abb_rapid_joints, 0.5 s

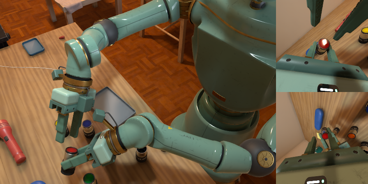R joints 92 27 -51 84 87 -100 152, 722 -137 181, 58 26 -77, -77 -15 -62, 40. L joints 85 2 -67 70 35 -51 15, 750 -107 121, 79 -48 -38, -60 -51 -61, 34. Torso joints 167. Camera 825 218 741, -45 -45 -77, -71 70 0
T_ROB_R: MoveAbsJ [92.5,26.7,-50.7,84.4,87.2,-100.2,152.1], vmax, fine, tool0;
T_ROB_R: g_MoveTo 39.8;
T_ROB_L: MoveAbsJ [85.4,2.4,-67.3,69.8,34.5,-50.9,15.2], vmax, fine, tool0;
T_ROB_L: g_MoveTo 34.2;
Set_torso [167.4];

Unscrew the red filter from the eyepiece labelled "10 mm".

T_ROB_R: MoveAbsJ [89.6,24.5,-51.9,83.7,82.2,-96.2,151.5], vmax, fine, tool0;
T_ROB_R: g_MoveTo 37.9;
T_ROB_L: MoveAbsJ [85.4,2.4,-67.3,69.9,34.5,-51.0,15.2], vmax, fine, tool0;
T_ROB_L: g_MoveTo 24.3;
